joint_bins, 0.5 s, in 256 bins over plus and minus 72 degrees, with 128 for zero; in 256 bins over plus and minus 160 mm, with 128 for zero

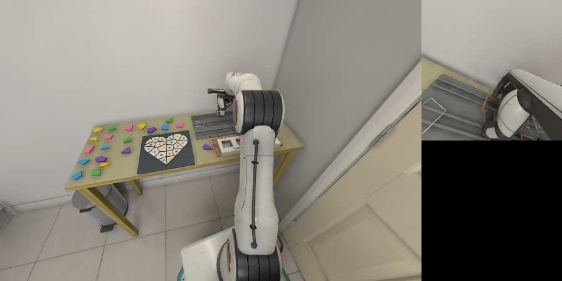R joints 21 32 78 3 39 -22, 785 -214 39, 3 8 -100, 96 -27 1, 24, tips 24 35 155, 24 99 156, 9 62 98, -14 58 87, -30 57 79. Torso joints 332. Base. Camera 20 127 603, 67 -25 -70, -34 -94 0

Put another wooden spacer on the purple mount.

141 107 157 150 125 95 38 128 128 128 128 128 128 128 128 128 128 128 128 128 128 128 128 128 128 128
